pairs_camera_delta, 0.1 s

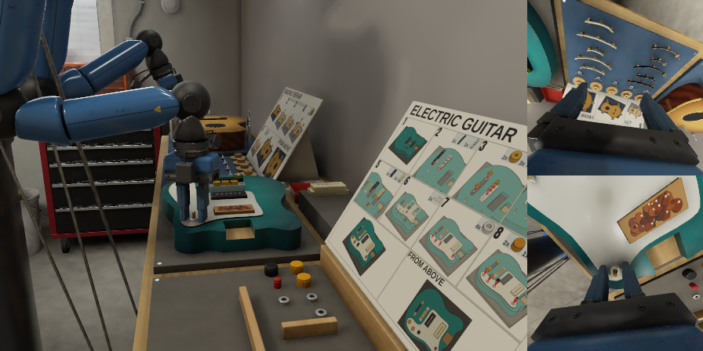R -139 77 860, -2 96 28, 98 7 -18, 27. L -251 -187 1315, 34 86 38, -33 -27 91, 94. Base. Camera 1260, 1 -96 -28

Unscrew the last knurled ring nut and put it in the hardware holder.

R: position x=+0 y=+0 z=+0 grip=-19 | base forward=+0 left=+0 turn_left=+0.0
